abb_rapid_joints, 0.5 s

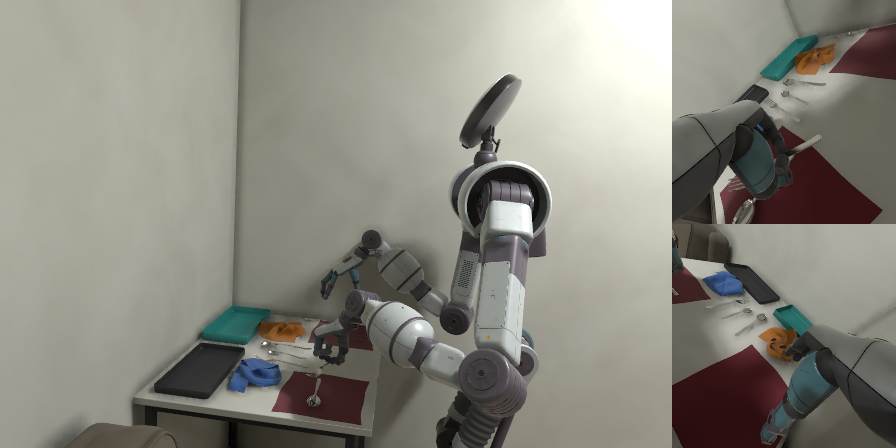R joints 11 4 17 127 26 -97 -29, 506 -283 157, 0 0 -100, 92 39 0, 119, tips 21 -14 152, 30 130 154, 6 130 155. L joints 13 44 -34 126 21 -65 29, 476 155 67, 0 -1 -100, -93 36 0, 0, tips 24 -45 133, 28 -66 135, 9 -55 84. Torso joints 554. Base. Camera 266 1489 704, 16 -98 -14, -98 -17 6
T_ROB_R: MoveAbsJ [10.5,3.7,17.3,127.4,26.0,-97.3,-28.5], vmax, fine, tool0;
T_ROB_R: g_MoveTo 119.0;
T_ROB_R: Set_thumb [21.3,-13.6,151.9];
T_ROB_R: Set_index [30.0,129.6,153.6];
T_ROB_R: Set_middle [5.7,130.2,154.5];
T_ROB_L: MoveAbsJ [12.9,44.0,-33.6,126.3,20.7,-65.2,29.1], vmax, fine, tool0;
T_ROB_L: g_MoveTo 0.0;
T_ROB_L: Set_thumb [24.5,-44.6,133.2];
T_ROB_L: Set_index [28.1,-66.5,135.4];
T_ROB_L: Set_middle [8.8,-54.8,83.6];
Set_torso [554.3];
Set_base [0.0,0.0,0.0];

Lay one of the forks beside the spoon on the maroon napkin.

T_ROB_R: MoveAbsJ [10.8,3.7,17.2,127.6,26.0,-97.4,-28.4], vmax, fine, tool0;
T_ROB_L: MoveAbsJ [8.7,42.3,-28.4,125.9,12.6,-69.3,40.2], vmax, fine, tool0;
T_ROB_L: Set_thumb [25.0,-48.3,131.5];
T_ROB_L: Set_index [27.8,-64.0,133.8];
T_ROB_L: Set_middle [8.9,-54.9,83.6];
Set_torso [553.2];
Set_base [-0.1,0.0,0.0];
